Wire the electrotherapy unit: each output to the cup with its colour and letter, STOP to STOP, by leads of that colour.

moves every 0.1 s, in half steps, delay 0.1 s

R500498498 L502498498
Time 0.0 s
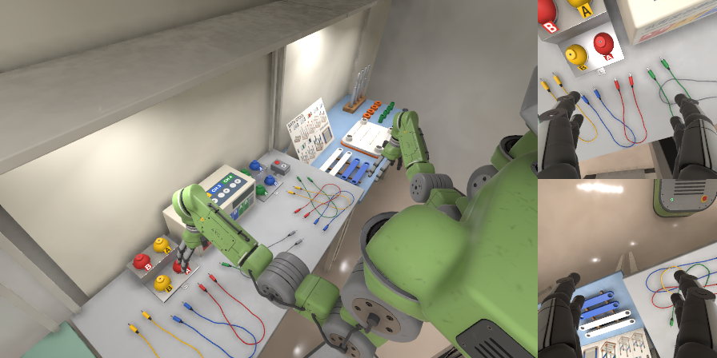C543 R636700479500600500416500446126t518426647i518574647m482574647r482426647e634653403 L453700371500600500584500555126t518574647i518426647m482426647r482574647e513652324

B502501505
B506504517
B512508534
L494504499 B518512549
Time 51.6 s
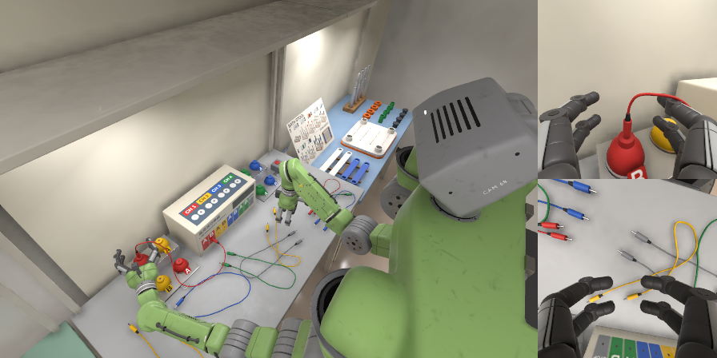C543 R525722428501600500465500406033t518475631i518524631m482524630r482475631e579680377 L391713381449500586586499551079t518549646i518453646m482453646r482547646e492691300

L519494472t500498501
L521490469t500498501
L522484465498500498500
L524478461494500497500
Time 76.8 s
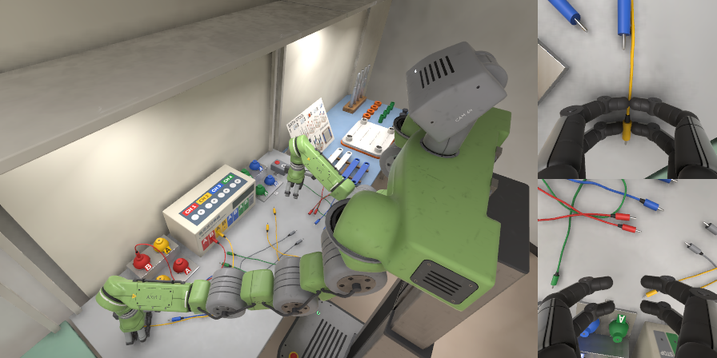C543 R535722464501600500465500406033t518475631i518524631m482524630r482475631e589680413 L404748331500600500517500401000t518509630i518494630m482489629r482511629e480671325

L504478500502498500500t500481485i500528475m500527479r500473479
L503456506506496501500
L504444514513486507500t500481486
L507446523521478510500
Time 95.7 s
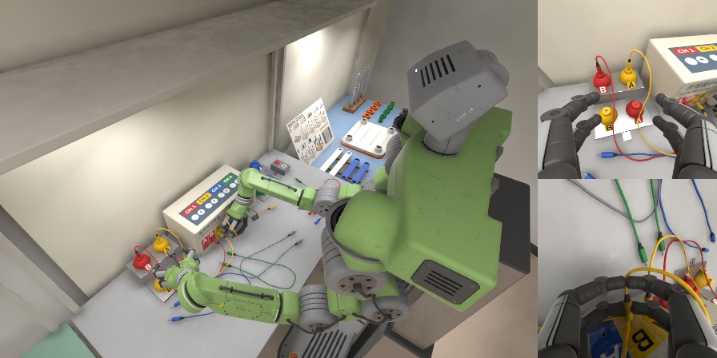C543 R469737416472587459447450431000t519492631i518505630m482510629r482490629e560683416 L429706365449558564577498564077t518547647i518454647m482454647r482547647e537683321

R483496512
R481496512
R483496512
R485496512
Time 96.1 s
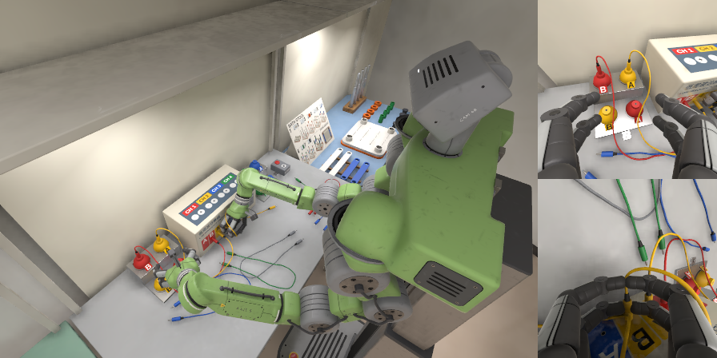C543 R468736417471587460447451431000t519492631i518505630m482510629r482490629e557682417 L430706365449557564577498564077t518547647i518454647m482454647r482547647e537683321

hold
hold
R496496502
R504496498
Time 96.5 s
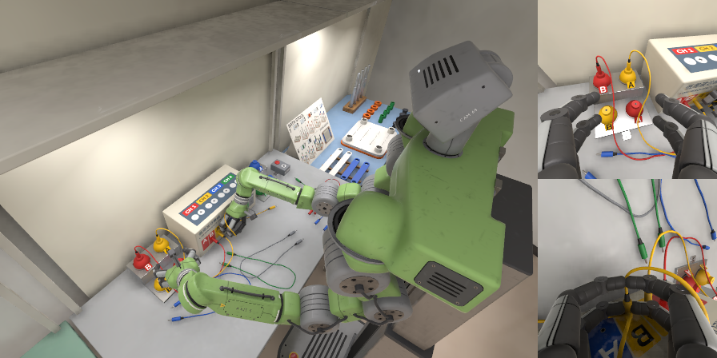C543 R468737417471587460447451431000t519492631i518505630m482510629r482490629e558682417 L429706365449557564577498564077t518547647i518454647m482454647r482547647e537683321

R504498498
hold
hold
hold
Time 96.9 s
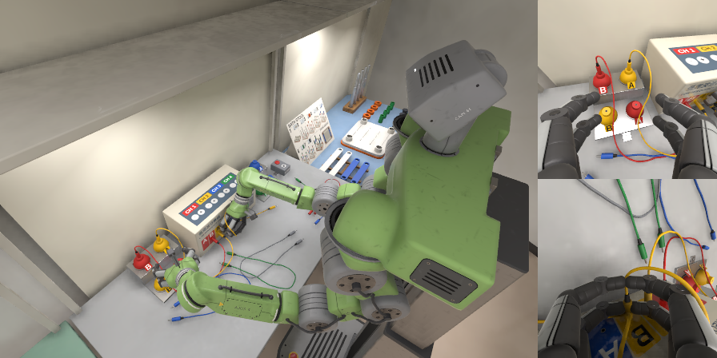C543 R468736417471587460447450431000t519492631i518505630m482510629r482490629e559683417 L429706366449558564577498564077t518547647i518454647m482454647r482547647e537683321

R500498500i500471475r500527480
R498498502t500512490i500481484m500481487r500519487
Rt500497497i500502496m500499497r500501497
R500498502502500500500t500485501i500518500m500513501r500488501
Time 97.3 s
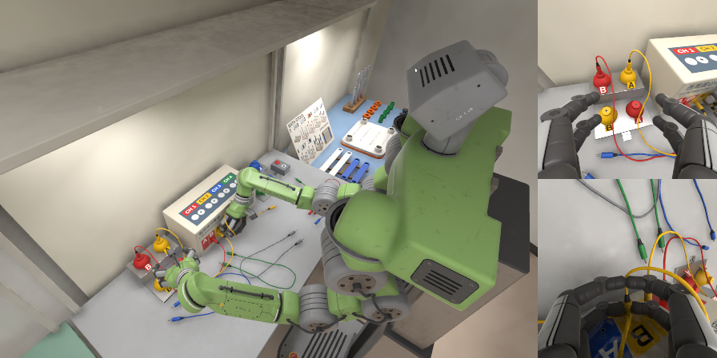C543 R468736417472587459447450431000t519492631i518505630m482510629r482490629e558682417 L429706365449558564577498564077t518547647i518454647m482454647r482547647e537683321

Rt500483501i500521501m500515502r500485502
R502496500t500485501i500521502m500516502r500484502
R510492499t500494500i500510501m500508501r500492501
R514486500t500499500i500503500m500502500r500498500
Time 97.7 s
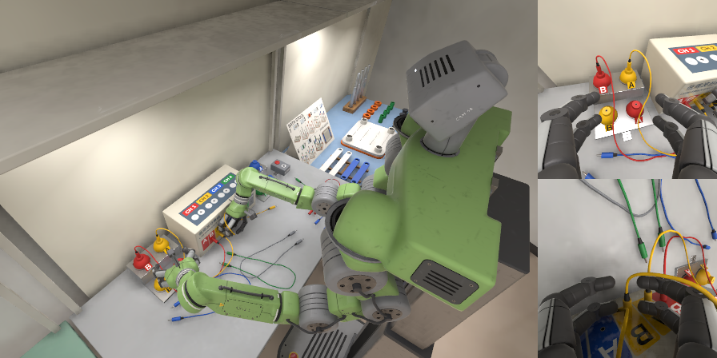C543 R468736417472587460447451431033t519475631i518524630m482525630r482475631e559682416 L429706365449558564577498564077t518547647i518454647m482454647r482547647e537683321

R516482502t500501500
R517478504r500502500
R514482502m500499500
R510486501
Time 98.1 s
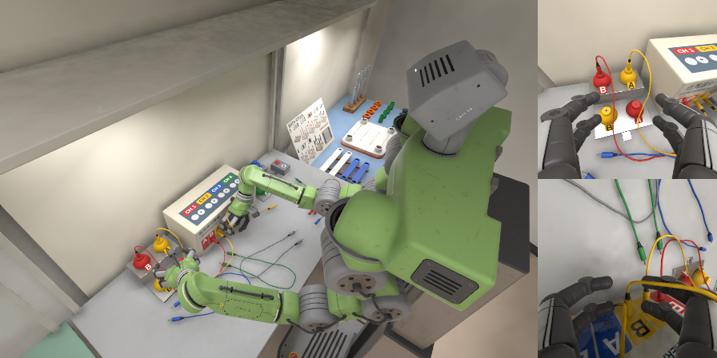C543 R470733418472587460447451431034t519475631i518525630m482525630r482475631e561683416 L429706365449558564577498564077t518547647i518454647m482454647r482547647e537683321

hold
R504496502
Ri500499500
hold
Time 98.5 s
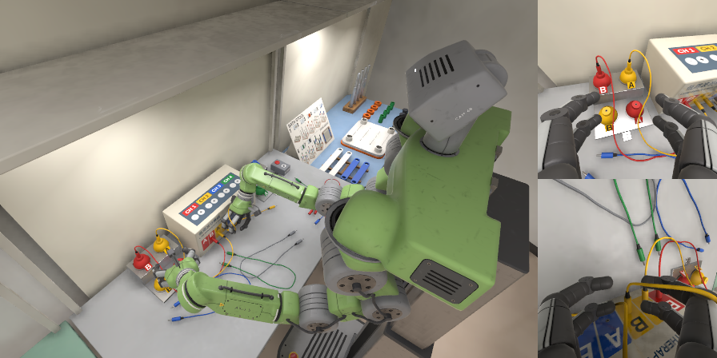C543 R471732418472587460447451431034t519475630i518525631m482525630r482476630e561682416 L429706365449558564577498564077t518547647i518454647m482454647r482547647e537683321

hold
R506494499
R510488501
R514482502
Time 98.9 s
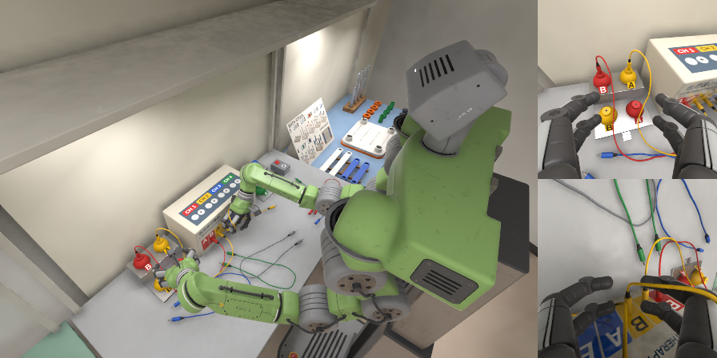C543 R472731418472587460447451431033t519475630i518524631m482525630r482476630e562682416 L429706365449558564577498564077t518547647i518454647m482454647r482547647e537683321

R517476504
R516480502
R512484503
R508490501
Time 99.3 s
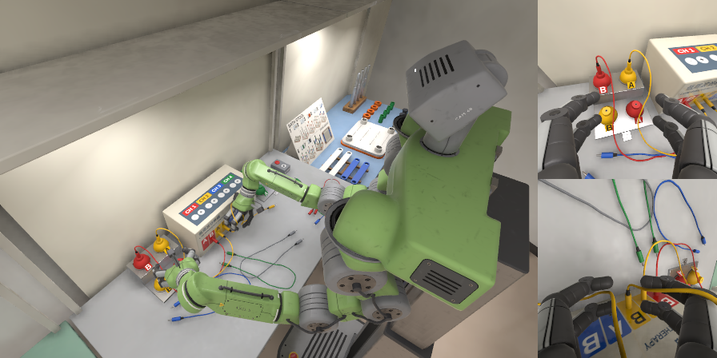C543 R475727419472587460447451431032t519475630i518524631m482525630r482476630e564682416 L429706365449558564577498564077t518547647i518454647m482454647r482547647e537683321

hold
hold
hold
R504498500i500501499
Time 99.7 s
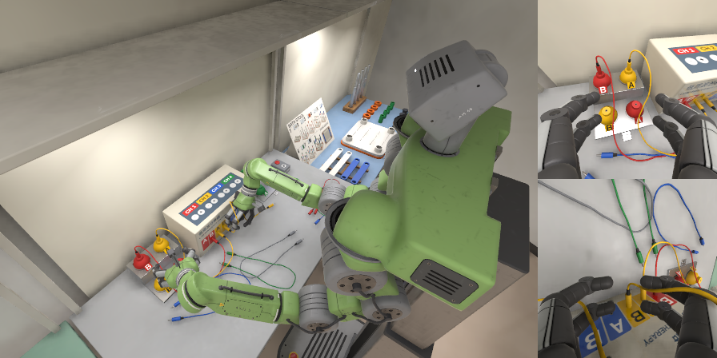C543 R475726419472587460447451431032t519475630i518524631m482525630r482476630e564682416 L429706365449558564577498564077t518547647i518454647m482454647r482547647e537683321

R504496500
R508490501
R512484503i500501500
R517482504
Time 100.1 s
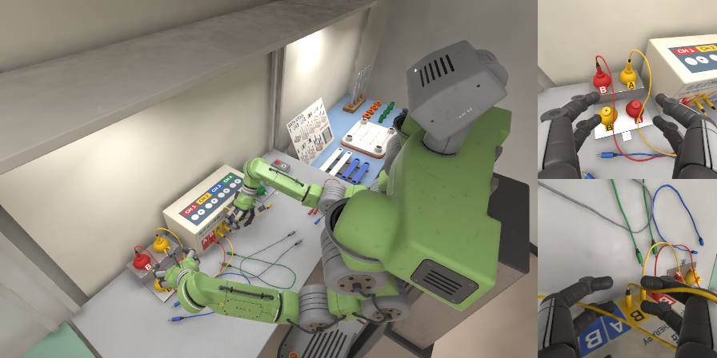C543 R476725419472587460447451431033t519475630i518524630m482525630r482476630e565682416 L429706365449558564577498564077t518547647i518454647m482454647r482547647e537683321

R519480504
R514482502
R510488501
Ri500501501
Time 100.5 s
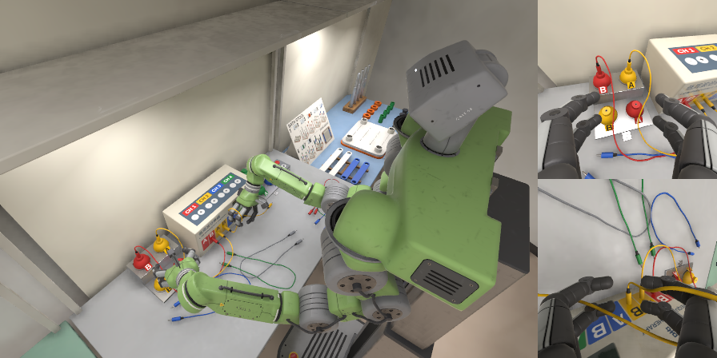C543 R479722420472587460447451431033t519475630i518525630m482525630r482476630e567681416 L429706365449558564577498564077t518547647i518454647m482454647r482547647e537683321

hold
R502498500
hold
Rt500496500i500504500m500503500r500496500
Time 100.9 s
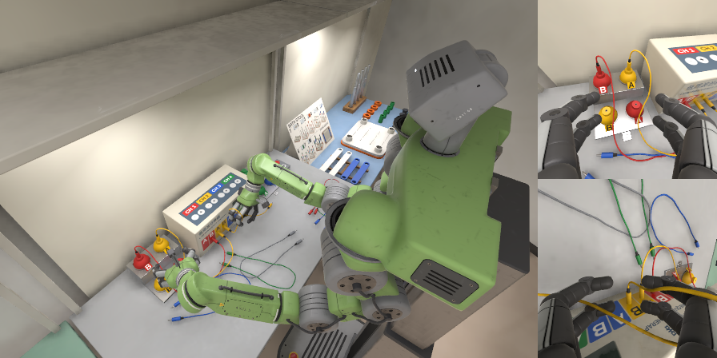C543 R479721420472587460447451431034t519475630i518525631m482525630r482476630e567681416 L429706365449558564577498564077t518547647i518454647m482454647r482547647e537683321

Rt500491502i500510502m500509503r500491503
R504496500502500498500t500489507i500518510m500514510r500485510
R504494500505500495500t500485515i500524516m500517516r500483516
R504494500509500495500t500483514i500524514m500514512r500486512
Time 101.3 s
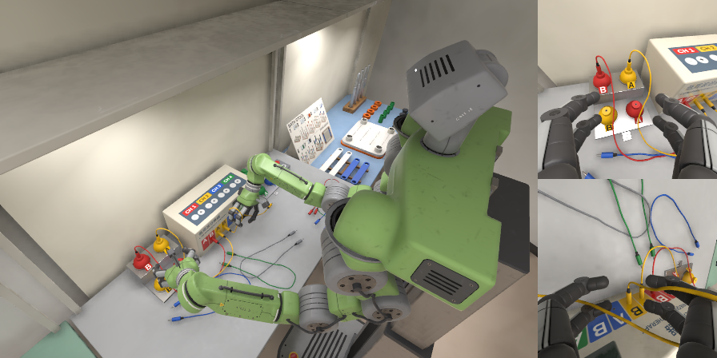C543 R479721420472588460447452430050t519468633i518534634m482532634r482468634e567681416 L429706365449558564577498564077t518547647i518454647m482454647r482547647e537683321

R506492499511500493500t500485509i500519507m500515507r500486507
R508490499511500491500i500504501r500491502
R510486499513500490500t500496500i500497499
R512484499515500490500t500497499i500494499
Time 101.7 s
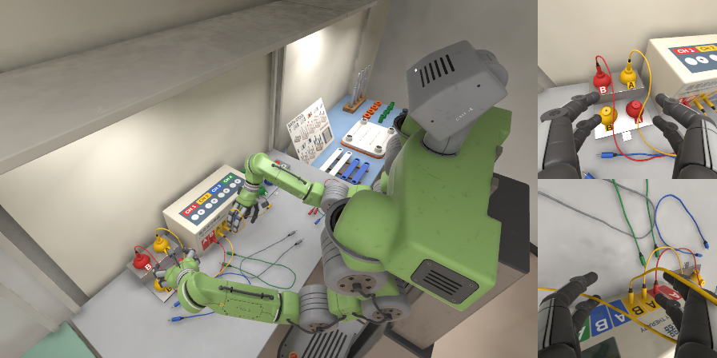C543 R480720420478592468444461427092t519449647i518557647m482552647r482449647e565679414 L429706365449558564577498564077t518547647i518454647m482454647r482547647e537683321

R514480498517500490500
R516478500517500488500
R518476500517500488500
R518476500517500488500
